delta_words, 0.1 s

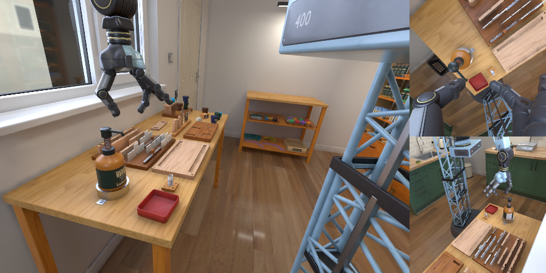R -224 155 571, 4 100 3, 79 -5 61, 52, tips 0 -39 176, 30 125 157, 0 36 178, -30 125 157. Camera 454, 3 38 93, 100 -7 0

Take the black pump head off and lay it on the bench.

R left 42 down 13 near 16 ccw 10 open 1t500500500i500500499m500500500r500500499
